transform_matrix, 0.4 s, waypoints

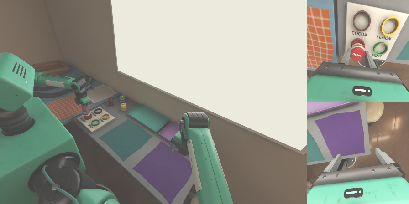R 443 -411 196, 0 0 -100, 0 -100 0, 110. L 376 327 84, 0 1 -100, 0 -100 -1, 43. Base. Camera 78 -515 725, 64 51 -57, 65 -76 5
right matrix: 1.000 -0.001 -0.002 0.443 -0.001 -1.000 0.000 -0.411 -0.002 0.000 -1.000 0.196; gripper: 0.110
left matrix: 1.000 -0.004 0.004 0.376 -0.004 -1.000 0.007 0.327 0.004 -0.007 -1.000 0.084; gripper: 0.043
base: 0.000 0.000 0.000

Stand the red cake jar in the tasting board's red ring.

right matrix: 1.000 -0.001 -0.002 0.443 -0.001 -1.000 0.001 -0.411 -0.002 -0.001 -1.000 0.196
left matrix: 1.000 -0.004 0.004 0.378 -0.004 -1.000 0.007 0.327 0.004 -0.007 -1.000 0.077; gripper: 0.037
